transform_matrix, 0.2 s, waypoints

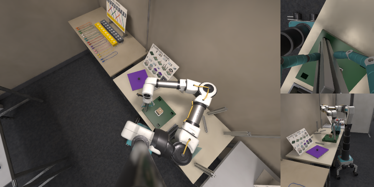R 277 59 1066, -5 -7 -100, 89 -46 -1, 30, tips 0 -21 198, 20 10 202, -18 11 201. Base. Head 24 69. Camera 28 19 1994, 33 15 -93, 40 -91 0
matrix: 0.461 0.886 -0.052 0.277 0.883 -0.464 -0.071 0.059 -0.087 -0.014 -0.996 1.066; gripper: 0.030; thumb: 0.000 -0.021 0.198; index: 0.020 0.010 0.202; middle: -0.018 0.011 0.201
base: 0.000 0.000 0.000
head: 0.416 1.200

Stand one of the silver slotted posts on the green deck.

matrix: 0.481 0.875 -0.052 0.277 0.872 -0.483 -0.077 0.058 -0.093 -0.008 -0.996 1.062; gripper: 0.015; thumb: 0.000 -0.013 0.196; index: 0.002 0.003 0.196; middle: 0.000 0.003 0.195
